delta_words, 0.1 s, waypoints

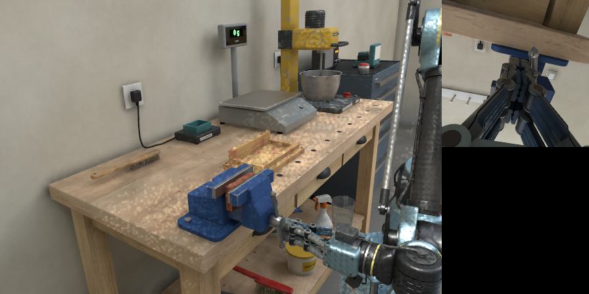R 126 449 677, -79 -1 61, -61 -1 -79, 0. Camera 459, -2 34 94, 100 5 0

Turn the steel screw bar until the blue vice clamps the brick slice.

R left 50 up 10 near 60 tipnear 2 tipright 2 open 1
